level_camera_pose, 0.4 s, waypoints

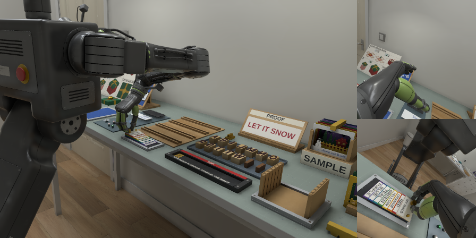R -185 367 1036, 0 100 0, -70 0 -71, 11, tips 15 32 124, 24 59 125, 6 58 124, -10 43 55, -22 42 51. L -261 54 1263, 85 51 8, -6 26 -96, 96, tips 15 12 123, 21 -106 124, 4 -106 125, -13 -107 122, -28 -104 102. Base. Camera 1229, 1 30 96, 100 -4 0
R454592509500600500430500429011t500500500i500500500m500500500r500500500l500500500 L435514566585551508494526404096t500500500i500500500m500500500r500500500l500500500 B500500500

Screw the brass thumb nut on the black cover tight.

R453592509500600500513500401016t500498500i500503500m500504500r500499502l500500503 L434514566
